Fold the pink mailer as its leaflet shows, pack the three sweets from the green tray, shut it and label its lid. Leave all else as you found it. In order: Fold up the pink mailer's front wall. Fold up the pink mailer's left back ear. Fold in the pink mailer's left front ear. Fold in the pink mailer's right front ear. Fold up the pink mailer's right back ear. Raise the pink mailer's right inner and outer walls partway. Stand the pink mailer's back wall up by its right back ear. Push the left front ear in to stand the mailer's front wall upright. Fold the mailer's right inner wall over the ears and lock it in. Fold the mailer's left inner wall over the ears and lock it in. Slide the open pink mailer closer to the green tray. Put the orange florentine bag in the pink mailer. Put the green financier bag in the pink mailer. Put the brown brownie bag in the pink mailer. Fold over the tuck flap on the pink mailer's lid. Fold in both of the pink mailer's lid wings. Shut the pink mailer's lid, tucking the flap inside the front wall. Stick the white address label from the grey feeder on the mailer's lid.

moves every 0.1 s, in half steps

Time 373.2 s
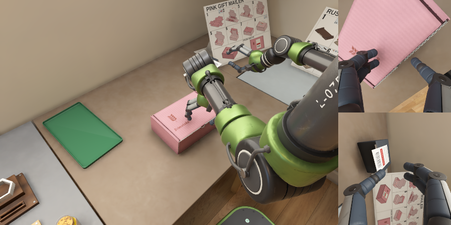C546 R570637464428526564481403517036t500473645i512526646m488526646e635581353 L531650387484597519595520477065t500542646i512458647m488461647e544581297

L454450510506462494500t500488500i500512500m500512500
L446470513506456494500t500496500i500504500m500501500
R501500497 L445480514506454494500t500492498i500506499m500505499
L443486515506454494500t500496500i500504500m500503500
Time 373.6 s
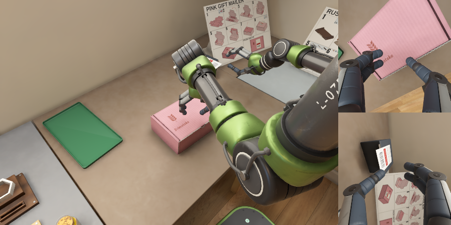C546 R570640463428525564481403517038t500472645i512527647m488527646e635581354 L523641389483597518599517500045t500531645i512469647m488470647e543581298

L443486515504454495500t500493499i500506499m500506499
L445486514504454495500t500484495i500513497m500513497
L445486514506454494500t500497500i500503500m500502500
L445486514506454494500t500504501i500499501m500498501
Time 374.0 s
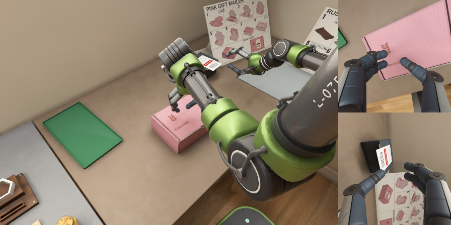C546 R570640464428526564481403517038t500472645i512527647m488527646e635581354 L513639391482597515596513526023t500519643i512479645m488479645e542581299

L444488512506454494500
L445486514506454494500
L444486512504454495500
L445486514504454495500
